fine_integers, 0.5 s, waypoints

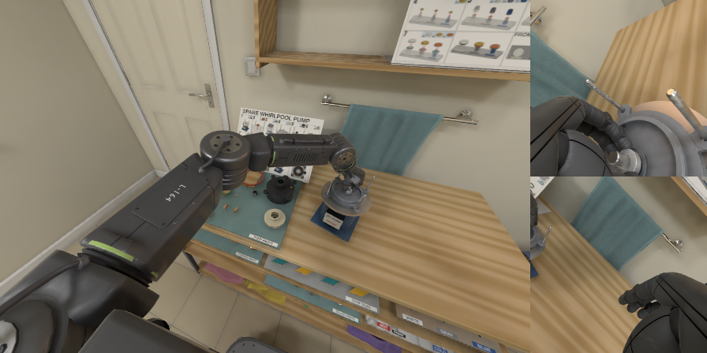R 419 -385 382, 0 0 -100, 100 0 0, 81, tips 13 -10 103, 18 89 104, 3 90 105, -11 90 102, -24 88 86. L 618 -117 174, 0 0 -100, -66 75 0, 19, tips 12 -24 105, 21 -55 106, 5 -56 105, -8 -35 48, -18 -35 44. Base. Head 18 42. Camera 133 23 609, 71 23 -67, 31 -95 0
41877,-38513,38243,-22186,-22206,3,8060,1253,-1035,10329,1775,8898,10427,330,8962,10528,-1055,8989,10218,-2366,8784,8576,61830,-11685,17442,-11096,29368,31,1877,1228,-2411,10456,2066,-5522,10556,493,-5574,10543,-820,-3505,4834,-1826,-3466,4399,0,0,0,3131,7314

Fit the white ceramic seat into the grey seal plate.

41884,-38511,38245,-22196,-22217,4,8060,1252,-1034,10330,1776,8898,10428,330,8961,10529,-1056,8989,10218,-2366,8784,8577,61811,-11674,17247,-11097,29364,35,417,1228,-2611,10456,2065,-5422,10556,493,-5474,10543,-824,-3516,4815,-1803,-3468,4395,-4,-8,0,3128,7315
